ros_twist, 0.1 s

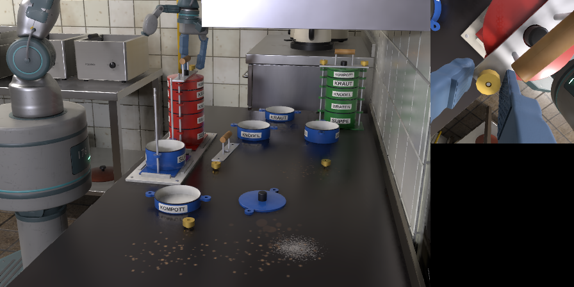R 480 120 238, -6 -2 -100, -90 -44 7, 33. Base. Camera 770 -1426 505, -12 94 -32, 99 13 0

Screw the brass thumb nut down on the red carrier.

twist: {linear: {x: 0.015, y: -0.009, z: -0.001}, angular: {x: -0.03, y: 0.00, z: 1.11}}
gripper: {position: 0.018}
cmd_vel: {linear: {x: 0.000, y: 0.000}, angular: {z: 0.00}}
